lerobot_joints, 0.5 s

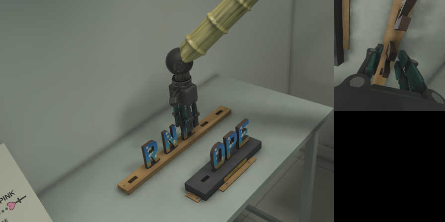R joints 138 4 8 91 -11 -48 130, 822 -193 941, 0 0 -100, 87 -49 0, 40. Torso joints 561. Camera 532 886 1704, 26 -80 -54, -96 -24 -12
{"j1.pos": 137.6, "j2.pos": 4.2, "j3.pos": 7.8, "j4.pos": 90.7, "j5.pos": -11.4, "j6.pos": -48.1, "j7.pos": 129.7, "grip.pos": 35, "t1.pos": 561.1}

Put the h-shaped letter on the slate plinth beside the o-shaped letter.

{"j1.pos": 137.4, "j2.pos": 4.0, "j3.pos": 7.7, "j4.pos": 90.9, "j5.pos": -11.3, "j6.pos": -47.5, "j7.pos": 129.8, "grip.pos": 35, "t1.pos": 561.1}
